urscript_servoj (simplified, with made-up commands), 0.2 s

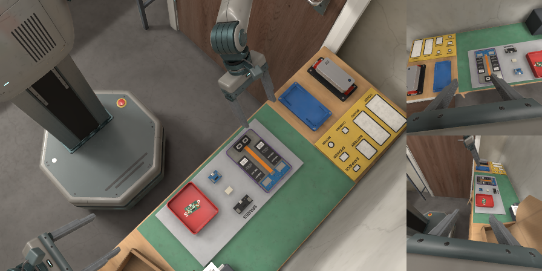R joints 30 52 -34 122 -88 70 -37, 487 -150 201, 5 74 -67, 100 -8 0, 90. L joints 33 72 -53 134 -142 71 63, 516 376 135, 52 0 -85, 0 -100 0, 100. Torso joints 833. Base. Camera 693 -11 1179, -21 21 -96, 70 72 0
right: servoj([0.5278, 0.9050, -0.5883, 2.1373, -1.5427, 1.2154, -0.6536])
right: rq_move(75)
left: servoj([0.5693, 1.2625, -0.9313, 2.3389, -2.4773, 1.2352, 1.0924])
left: rq_move(57)
set_torso([0.833])
set_base([0.000, 0.000, 0.0000])

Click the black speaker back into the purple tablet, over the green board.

halt
